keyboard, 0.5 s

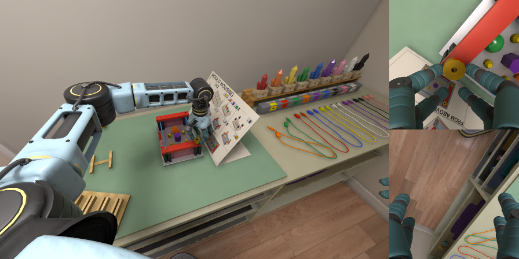R 473 328 104, 0 100 0, -76 0 65, 112, tips 19 -66 131, 19 66 131, -19 66 131, -19 -66 131. L 20 486 440, 0 100 0, -84 0 54, 25, tips 19 21 131, 19 -21 131, -19 -15 131, -19 14 131. Base. Head 27 45. Camera 602, 0 71 71, 100 0 0

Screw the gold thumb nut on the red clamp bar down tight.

L> d5 s20 e65 x19 thumb -1 -22 -11 index 0 32 -21 middle 0 31 -19 ring 0 -31 -19
